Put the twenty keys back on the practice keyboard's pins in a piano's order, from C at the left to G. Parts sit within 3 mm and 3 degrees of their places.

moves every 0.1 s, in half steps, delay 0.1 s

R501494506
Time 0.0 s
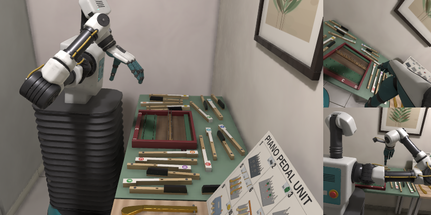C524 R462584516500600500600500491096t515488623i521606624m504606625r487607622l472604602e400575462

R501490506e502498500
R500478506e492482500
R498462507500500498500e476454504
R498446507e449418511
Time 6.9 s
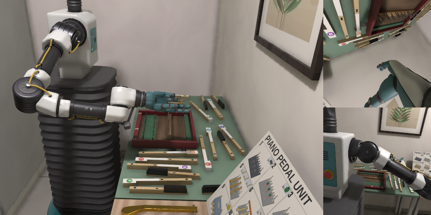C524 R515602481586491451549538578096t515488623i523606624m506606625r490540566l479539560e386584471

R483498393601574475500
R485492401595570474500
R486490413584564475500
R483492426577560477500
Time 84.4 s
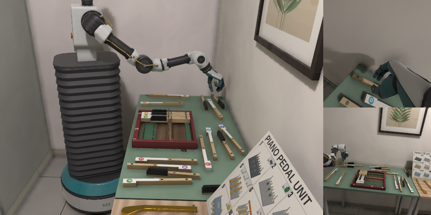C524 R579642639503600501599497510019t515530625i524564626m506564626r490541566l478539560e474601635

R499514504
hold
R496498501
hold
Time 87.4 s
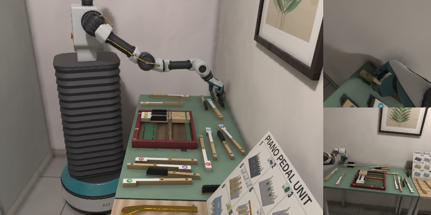C524 R581652641504600501599496517008t515536624i524558625m506558626r490541560l479540554e476598636

R498426500r500501497l500500498
R497446503
R499470502
Rr500501498l500501499
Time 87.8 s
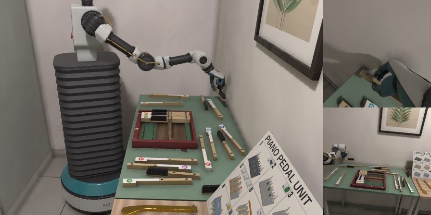C524 R581640641504600501599496517008t515536624i524558625m506558626r490541558l479540552e476598635

hold
R496496501
hold
Rr499501500l500501499
hold
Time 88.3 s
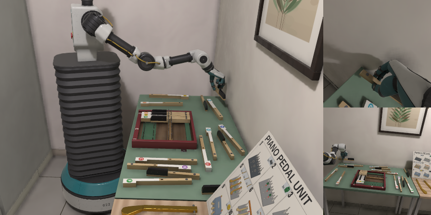C524 R581640641504600501599496517008t515536624i524558625m506558626r490542556l478541551e476598635

hold
R495482495500502500500
R488468486500508500500
R472458464500522500500
R454462439500536500500
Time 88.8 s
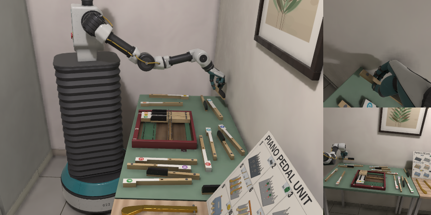C524 R581637640504600501599496515008t515536624i524558625m506558626r490543556l478542551e475599635

R436474411500548500500
R427486397500556500500
R420496388500562500500
R420496388500564500500
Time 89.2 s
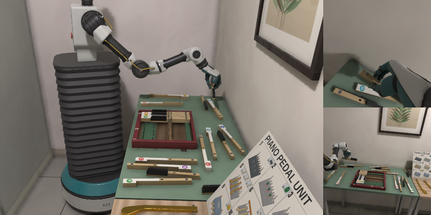C524 R570633625504600500599496486008t515536624i524558625m506558626r490543556l478542551e467608626

R420496388500566502500
R420496388500566502500
R420496388500564500500
R420498386500564500500
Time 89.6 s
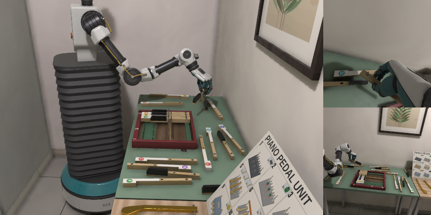C524 R556633604504600499584496446008t515536624i524558625m506558626r490543556l478542551e458614614

R419496384500564500500
R421496384500566502500
R422496386498564500500
R422496387498564500500
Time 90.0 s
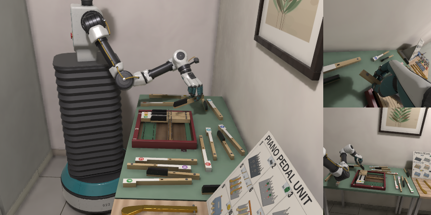C524 R541633582504600498555496417008t515536624i524558625m506558626r490543556l478542551e449614597

R421496390500562500500
R426496395500560500500
R439510414500550500500
R456522439500536500500
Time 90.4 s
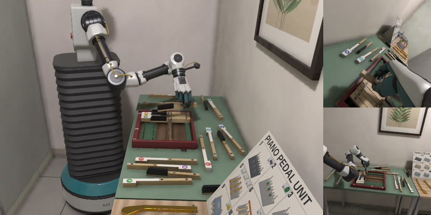C524 R526633560503600496517496402008t515536624i524558625m506558626r490543556l478542551e442606579

R473528468500520502500
R488522486500510500500
hold
R498502500498500500500
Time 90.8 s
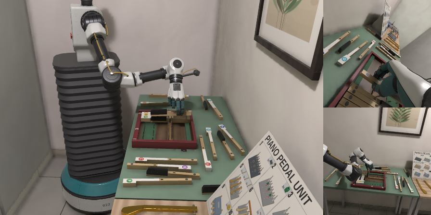C524 R520638552502600496499496400008t515536624i524558625m506558626r490543556l478542551e439603574

hold
hold
R500496502500500500500
hold
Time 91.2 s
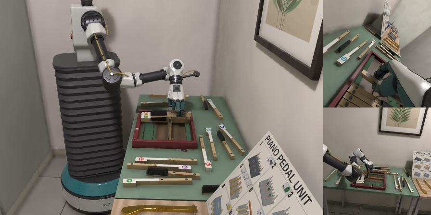C524 R520639551502600496499496400008t515536624i524558625m506558626r490543556l478542551e438604574

R499496502
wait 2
R497500503
R497504503502502500500
R497506503
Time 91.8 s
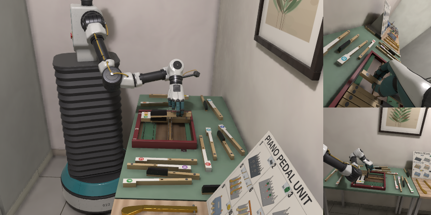C524 R520639552502600496499496400008t515536624i524558625m506558626r490543556l478542551e438604574

R499506502
R499508502
R499510502
R499508502499500496500
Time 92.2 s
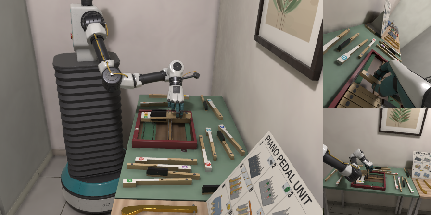C524 R520641552502600497498497400008t515536624i524558625m506558626r490543556l478542551e438605575

R496508501499500494500
R496506501500500492500
R494508501500500492500
R497504503500500492500
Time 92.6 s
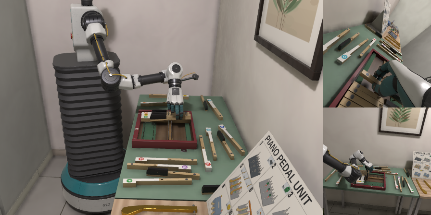C524 R520643552505600496498496400008t515536624i524558625m506558626r490543556l478542551e436605574

R497502503
R499502502500500494500
R499504502500500494500
R496502501
